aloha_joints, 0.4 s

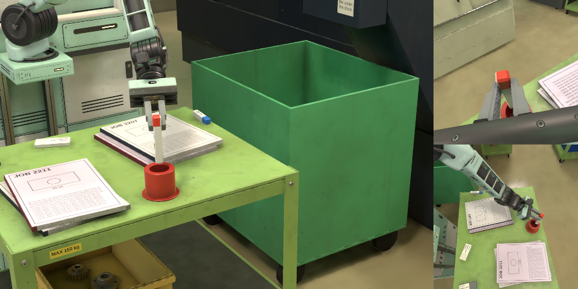R joints -35 43 -20 113 -123 33 -16, 836 -33 1056, 80 -32 -50, -37 -93 0, 17. Torso joints 770. Camera 2230 -689 1645, -80 46 -39, 51 86 -2
[-0.620, 0.743, -0.346, 1.964, -2.142, 0.572, -0.282, 0.15, 0.770]

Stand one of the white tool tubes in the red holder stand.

[-0.581, 0.846, -0.296, 1.948, -2.221, 0.639, -0.169, 0.00, 0.770]
